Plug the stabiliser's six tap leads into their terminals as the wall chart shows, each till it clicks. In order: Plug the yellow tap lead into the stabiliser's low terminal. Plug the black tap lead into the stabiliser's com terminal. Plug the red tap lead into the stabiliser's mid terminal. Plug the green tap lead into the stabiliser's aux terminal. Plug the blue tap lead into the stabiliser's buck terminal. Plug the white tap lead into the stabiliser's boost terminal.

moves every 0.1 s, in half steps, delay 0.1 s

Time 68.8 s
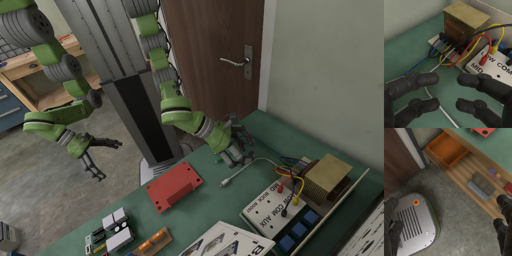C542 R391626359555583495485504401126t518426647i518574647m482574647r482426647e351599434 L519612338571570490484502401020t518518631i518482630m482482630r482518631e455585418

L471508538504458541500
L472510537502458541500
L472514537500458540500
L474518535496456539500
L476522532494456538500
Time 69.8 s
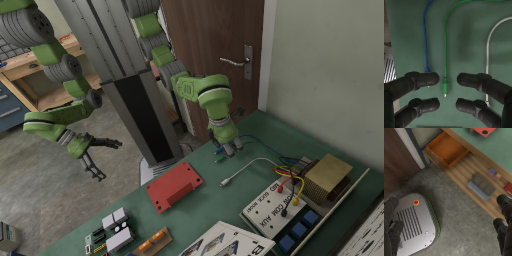C542 R391626359555583495485504401126t518426647i518574647m482574647r482426647e351599434 L504624355504599512553508416020t518518631i518482630m482482630r482518631e465578413

L495516506
hold
hold
L496510502499506502500
L496524502498510503500
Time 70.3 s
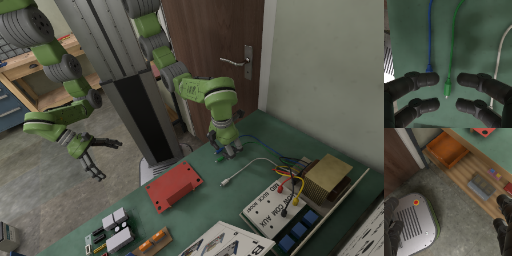C542 R391626359555583495485504401126t518426647i518574647m482574647r482426647e351599434 L503628355499599510557509419020t518518631i518482630m482482630r482518631e465580415

L498536503499512502500
L498542503497510500500
L498536503
L499526502
L499514502
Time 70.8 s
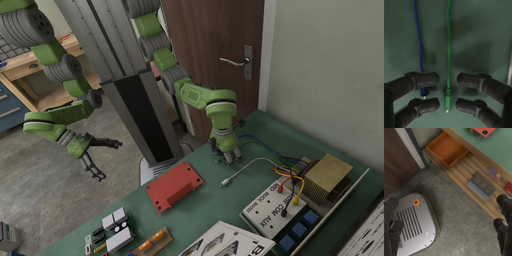C542 R391626359555583495485504401126t518426647i518574647m482574647r482426647e351599434 L502637356498600509551508414020t518518631i518482630m482482630r482518631e465584416

hold
hold
hold
Lt500496500i500504500m500504500r500496500
L499500502t500495500i500505500m500505500r500495500
Li500505500m500505500r500495500
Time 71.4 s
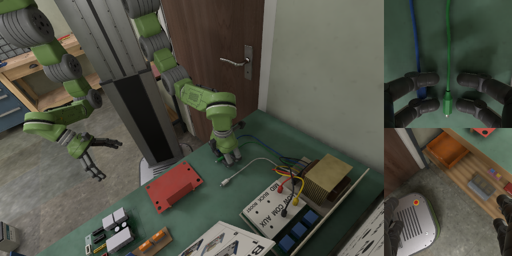C542 R391626359555583495485504401126t518426647i518574647m482574647r482426647e351599434 L502639356498600509551508414019t518517631i518482630m482483630r482517631e465585417

Lt500497500i500505500m500505500r500495500
L499498502t500497500i500505500m500505500r500495500
Lt500497500i500505500m500499500r500500499
Lt500496499i500505500m500499499r500501499
Lt500496499i500505500
